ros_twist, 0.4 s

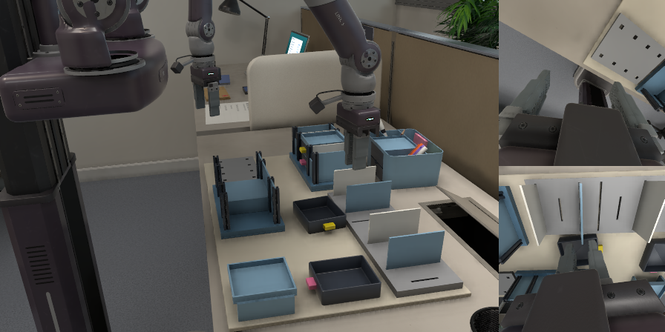R 532 -102 149, -1 0 -100, 16 -99 0, 22. L 242 340 176, -1 -1 -100, 34 -94 0, 94. Base. Camera 194 -982 534, 11 92 -39, 99 -14 -5

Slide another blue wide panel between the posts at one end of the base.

right_twist: {linear: {x: 0.070, y: -0.003, z: -0.075}, angular: {x: 0.02, y: 0.00, z: -0.34}}
right_gripper: {position: 0.022}
left_twist: {linear: {x: 0.000, y: 0.000, z: 0.000}, angular: {x: 0.00, y: 0.00, z: 0.00}}
left_gripper: {position: 0.094}
cmd_vel: {linear: {x: 0.000, y: 0.000}, angular: {z: 0.000}}
